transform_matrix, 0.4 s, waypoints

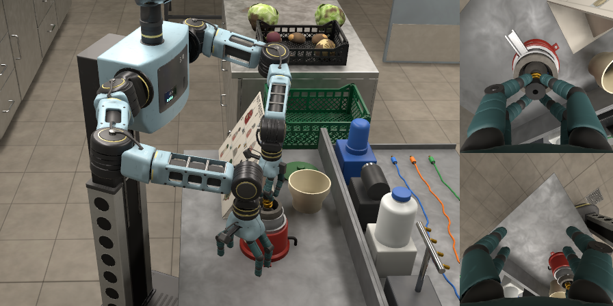R 496 -429 318, 0 0 -100, -96 27 0, 90, tips 18 -53 131, 19 53 131, -19 53 131, -19 -53 131. L 436 -29 209, 0 0 -100, 22 98 0, 10, tips 18 13 131, 19 -14 131, -19 -14 130, -19 12 131. Base. Camera 813 -1420 1292, -29 79 -55, 93 36 2
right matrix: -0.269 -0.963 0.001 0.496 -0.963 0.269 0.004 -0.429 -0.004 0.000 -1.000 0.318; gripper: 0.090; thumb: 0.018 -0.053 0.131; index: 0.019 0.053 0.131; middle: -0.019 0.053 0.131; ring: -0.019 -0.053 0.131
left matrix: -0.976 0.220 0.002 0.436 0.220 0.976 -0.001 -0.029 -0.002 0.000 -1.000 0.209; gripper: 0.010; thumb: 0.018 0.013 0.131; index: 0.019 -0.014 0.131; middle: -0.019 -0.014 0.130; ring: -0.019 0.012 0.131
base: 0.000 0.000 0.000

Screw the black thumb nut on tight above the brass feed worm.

right matrix: -0.270 -0.963 0.002 0.496 -0.963 0.270 -0.005 -0.428 0.004 -0.003 -1.000 0.319; ring: -0.019 -0.054 0.131
left matrix: -0.245 0.970 -0.001 0.435 0.970 0.245 0.000 -0.028 0.001 -0.001 -1.000 0.209; gripper: 0.000; thumb: 0.019 -0.004 0.123; index: 0.019 0.012 0.117; middle: -0.019 0.011 0.117; ring: -0.019 -0.012 0.117
